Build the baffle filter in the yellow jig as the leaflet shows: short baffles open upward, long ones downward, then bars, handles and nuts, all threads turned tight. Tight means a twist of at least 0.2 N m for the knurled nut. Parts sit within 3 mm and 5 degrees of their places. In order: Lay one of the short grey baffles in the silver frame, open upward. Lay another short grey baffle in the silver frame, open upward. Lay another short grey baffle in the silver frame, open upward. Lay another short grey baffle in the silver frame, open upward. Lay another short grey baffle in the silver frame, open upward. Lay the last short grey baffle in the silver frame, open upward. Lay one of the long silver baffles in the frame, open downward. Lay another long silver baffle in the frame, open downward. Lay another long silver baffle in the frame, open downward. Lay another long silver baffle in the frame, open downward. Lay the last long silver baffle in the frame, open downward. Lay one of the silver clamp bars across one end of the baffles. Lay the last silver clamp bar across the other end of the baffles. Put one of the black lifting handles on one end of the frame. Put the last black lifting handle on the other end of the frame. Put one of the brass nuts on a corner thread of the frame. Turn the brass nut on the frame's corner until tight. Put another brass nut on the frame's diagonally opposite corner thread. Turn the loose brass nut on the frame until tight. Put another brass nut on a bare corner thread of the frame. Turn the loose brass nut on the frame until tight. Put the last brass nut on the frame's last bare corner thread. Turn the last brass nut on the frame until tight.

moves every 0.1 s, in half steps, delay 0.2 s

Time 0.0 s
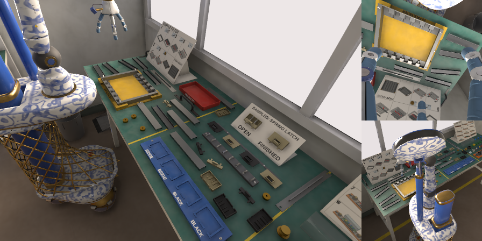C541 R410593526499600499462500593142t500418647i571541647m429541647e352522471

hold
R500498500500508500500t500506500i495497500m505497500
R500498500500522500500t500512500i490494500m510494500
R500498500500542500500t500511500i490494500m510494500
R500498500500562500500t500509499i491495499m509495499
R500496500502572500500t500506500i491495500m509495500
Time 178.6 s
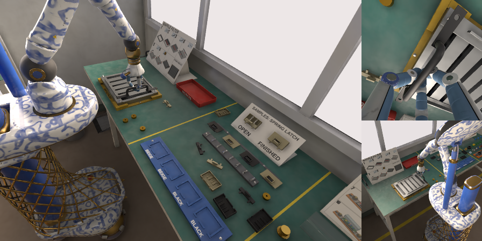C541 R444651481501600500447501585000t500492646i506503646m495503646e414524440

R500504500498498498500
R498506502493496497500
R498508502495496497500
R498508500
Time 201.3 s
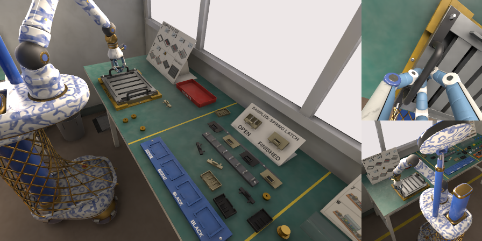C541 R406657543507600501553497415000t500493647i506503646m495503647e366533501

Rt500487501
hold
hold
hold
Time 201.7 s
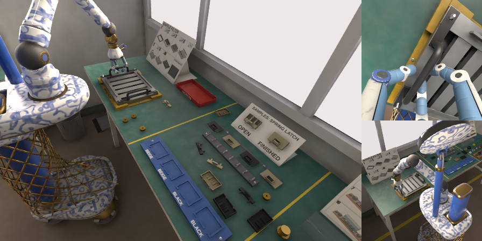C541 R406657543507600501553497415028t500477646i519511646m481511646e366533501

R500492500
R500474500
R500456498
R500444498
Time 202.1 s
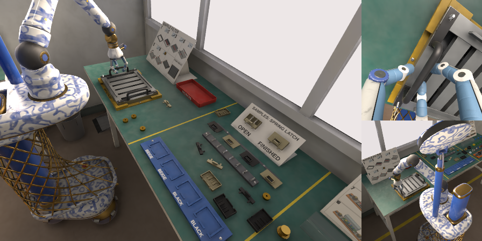C541 R406655543508600501553497415031t500476647i521512647m480512646e365532500

R507452481500496500500
R524472448498490500500
R539488413498484502500
R550496391498480502500
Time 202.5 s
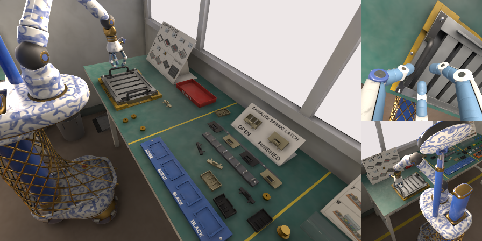C541 R407646540508600502555497416031t500476647i521512647m480512646e364528495

R554498378498478502500
R555500374498476502500
R555500374498476502500
R555500376496476501500
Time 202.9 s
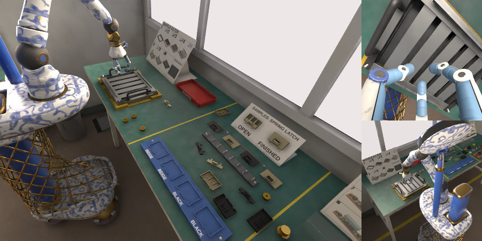C541 R418645514505600503568498427031t500476647i521512647m480512646e373521480

R555500376496476501500
R555500376496478503500
R555500374496478503500
R555500374496476501500
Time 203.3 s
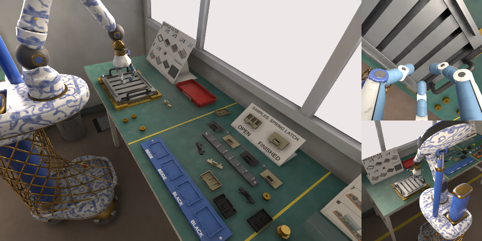C541 R428645491504600503579499438031t500476647i521512647m480512646e379519471

R555500376496476501500
R555500376496476501500
R555500374496478503500
R553500374496478501500
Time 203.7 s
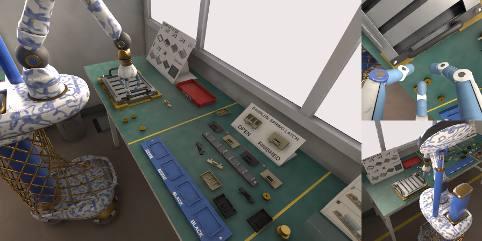C541 R441645461502600502589499454031t500476647i521512647m480512646e389519458

R553504376498476500500
R552512378498476500500
R548532391496480501500
R536560417496484501500
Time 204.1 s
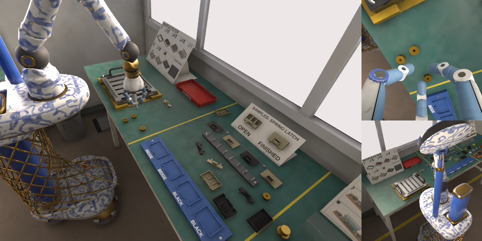C541 R453647435500600502595500470031t500476647i521512647m480511646e399524447

R524570450498490500500
R512560476
R503538493
hold
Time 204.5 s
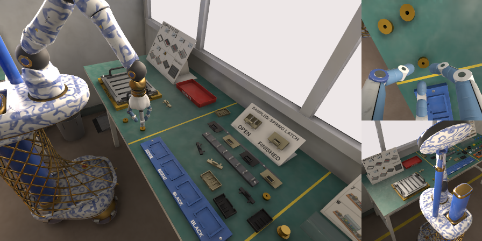C541 R459659423499600501597501478031t500476647i521512647m480512646e411533439

hold
R500500500
hold
R501508504
R504522510
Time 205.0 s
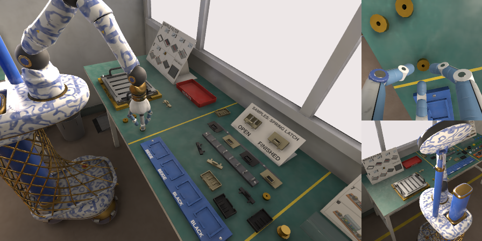C541 R458661423500600500597500478031t500476647i521512647m480512646e412534439

R504534510
R503534506500500498500
R500524502
R498512500
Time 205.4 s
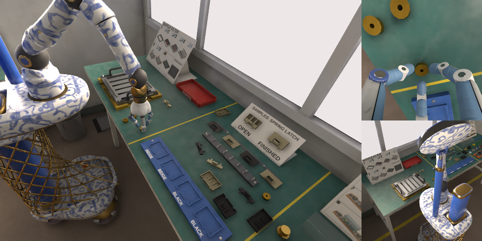C541 R459666424500600500597500478031t500476647i521512647m480512646e415538439

hold
hold
Rt500504500i496498500m504498500
hold
Rt500505500i496498500m504498500
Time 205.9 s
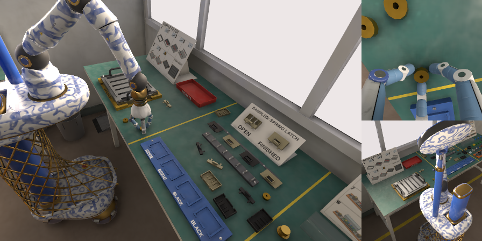C541 R459668424500600500597500478031t500477646i521512647m480511646e416538439

Rt500504500i496498500m504498500
Rt500501500i499500500m501500500
Rt500504498i493496497m506496497
Rt500509495i487493493m513493493
Rt500513494i483491491m516491491
R502492500i485491491
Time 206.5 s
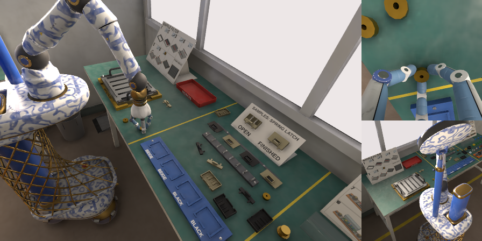C541 R459668424500600500597500478022t500481646i517509647m483509646e416538439

R500474500
R498452502500498500500
R493430507500496500500i486491492
R482416525500490500500
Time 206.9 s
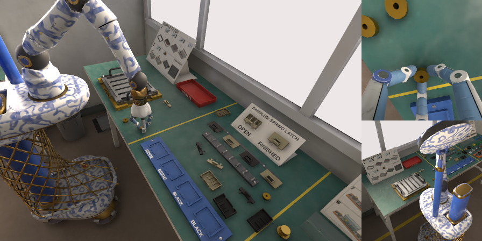C541 R459665424501600500597499478020t500482646i515509646m484509646e413535440

R463414550498480502500
R447434577498470502500
R434466595500462502500
R427488605500456502500
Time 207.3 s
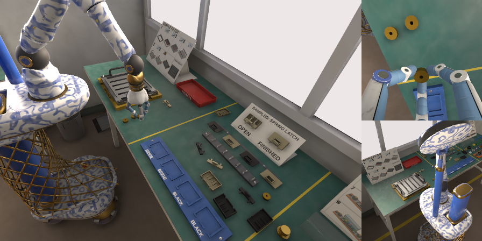C541 R454648431501600500599499488020t500482646i515509646m485509646e399523445

R423496605500456502500
R424500607500456502500
R424500607500456502500m514490492
R426500607500456502500
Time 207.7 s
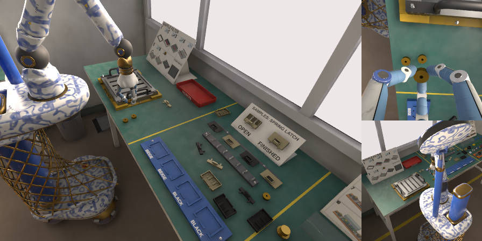C541 R440646450501600500599499515020t500482646i515509646m485509646e390519450

R424500607502456502500
R424500607502456502500
R424500607500456502500
R424500607500458502500
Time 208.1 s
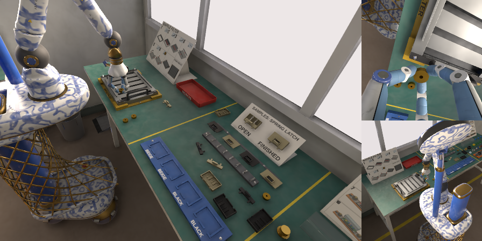C541 R422646475501600500587499549020t500481646i515509646m484509646e380515458

R424500607502458502500
R424500607502456502500
R424500607502456502500
R424502607500456502500
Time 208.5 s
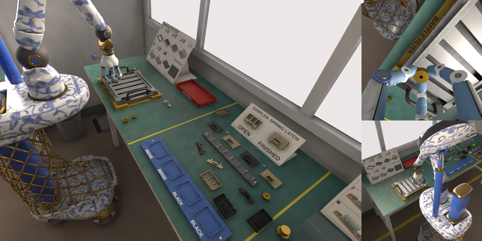C541 R407646497501600499568500573020t500481646i515509646m484509646e375515465

R424502607502456502500
R427508601502460502500
R435518589502464502500
R455530564500474502500
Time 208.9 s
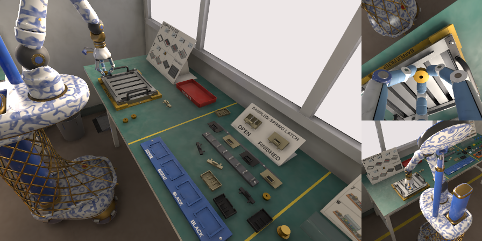C541 R393646516501600499545500589020t500481646i515509646m484509646e373517473

R480538529
R495530507i487491493
R500514500502500500500
hold
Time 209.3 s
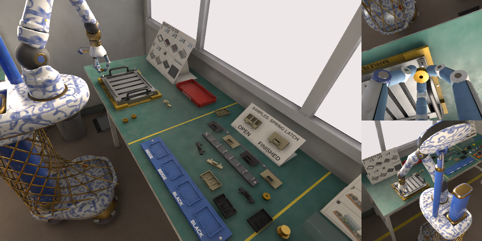C541 R383653529500600499528501596020t500481646i515509646m484509646e374523485

R500500500502500500500
hold
hold
R500504500
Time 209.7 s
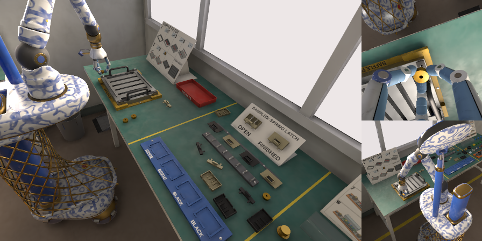C541 R383654529500600500527500596020t500481646i516509646m484509646e374523485

R500510502
R500512502
R500508500
R500506500
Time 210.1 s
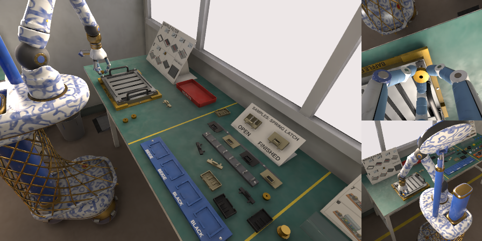C541 R383655530500600500528500596020t500481646i516509646m484509646e374524486

R500504500
R500504500
R500504500
R500506500
